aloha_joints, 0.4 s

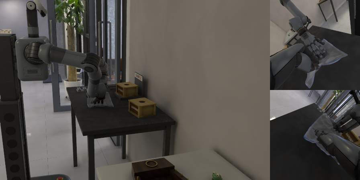R joints 78 34 -116 100 46 -8 26, 444 78 806, 4 4 -100, 4 100 4, 29, tips 58 103 74, 33 143 96, 6 154 100, -22 142 100. L joints 25 64 -35 105 101 -71 -67, 483 230 893, -1 0 -100, 11 99 0, 0, tips 15 -37 124, 24 -50 125, 6 -51 125, -13 -48 121. Torso joints 711. Base. Camera 241 -1732 1460, 25 93 -26, 97 -25 2
[0.443, 1.121, -0.607, 1.836, 1.758, -1.241, -1.166, 0.00, 0.015, -0.037, 0.124, 0.024, -0.050, 0.125, 0.006, -0.051, 0.125, -0.013, -0.048, 0.121, 1.365, 0.589, -2.030, 1.742, 0.807, -0.136, 0.461, 0.30, 0.058, 0.103, 0.074, 0.033, 0.143, 0.096, 0.006, 0.154, 0.100, -0.022, 0.142, 0.100, 0.711, 0.000, 0.000, 0.000]

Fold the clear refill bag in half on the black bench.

[0.530, 1.087, -0.713, 1.990, 1.532, -1.215, -0.826, 0.00, 0.019, -0.060, 0.116, 0.023, -0.037, 0.119, 0.006, -0.044, 0.121, -0.012, -0.048, 0.120, 1.365, 0.590, -2.030, 1.743, 0.806, -0.139, 0.462, 0.30, 0.058, 0.103, 0.074, 0.033, 0.143, 0.097, 0.006, 0.153, 0.102, -0.022, 0.145, 0.096, 0.711, 0.000, 0.000, 0.000]
